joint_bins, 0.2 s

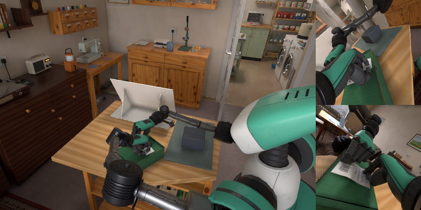R joints 69 16 -45 53 108 -64 -69, 639 15 86, 8 52 -85, 15 84 53, 0, tips 12 43 120, 24 47 125, 4 51 126, -10 42 59, -22 41 53. L joints 109 29 -119 71 -18 55 100, 553 28 76, -8 -23 -97, 2 97 -24, 0, tips 17 -39 107, 20 -50 108, 6 -45 63, -10 -43 56, -22 -42 51. Torso joints 232. Base. Camera -7 564 791, 59 -64 -49, -72 -69 3

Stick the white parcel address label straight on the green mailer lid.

127 128 128 127 128 128 126 1 129 131 127 127 126 127 128 126 127 128 127 129 128 128 129 128 128 128 127 128 128 128 0 128 128 128 128 128 128 128 128 128 128 128 128 128 128 128 128 128 128 128
